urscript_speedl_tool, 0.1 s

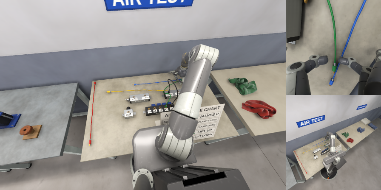R 362 818 706, 0 100 0, -38 0 92, 28, tips 0 -27 158, 30 124 157, 0 24 160, -30 125 157. Base. Camera 849, 0 84 54, 100 0 0

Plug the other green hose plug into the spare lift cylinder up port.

speedl(in_tool([0.047, -0.013, 0.063, 0.00, 0.00, 0.00]), a=5)
rq_move(209)
set_thumb([0.000, 0.000, 0.000])
set_index([0.000, 0.000, 0.000])
set_middle([0.000, 0.000, 0.000])
set_ring([0.000, 0.000, 0.000])
set_base([0.000, 0.000, 0.00])
